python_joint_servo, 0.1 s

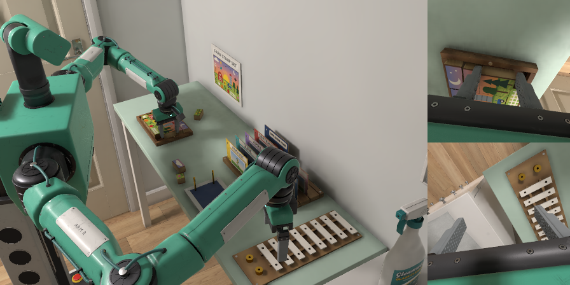R joints 90 60 -78 94 -89 102 -146, 601 -399 220, 0 0 -100, 0 100 0, 110. L joints 72 79 -89 132 72 -91 163, 386 396 44, -5 19 -98, -95 -31 -2, 54. Torso joints 568. Base. Camera 393 -1112 1004, 9 82 -57, 99 -15 -6
right.servo_j([1.569, 1.046, -1.355, 1.642, -1.557, 1.784, -2.544])
right.gripper.move(0.110)
left.servo_j([1.262, 1.373, -1.559, 2.297, 1.252, -1.581, 2.842])
left.gripper.move(0.054)
torso.move(0.568)
base.move(0.000, 0.000, 0.000)

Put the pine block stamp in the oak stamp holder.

left.servo_j([1.262, 1.375, -1.558, 2.298, 1.253, -1.582, 2.841])
left.gripper.move(0.064)
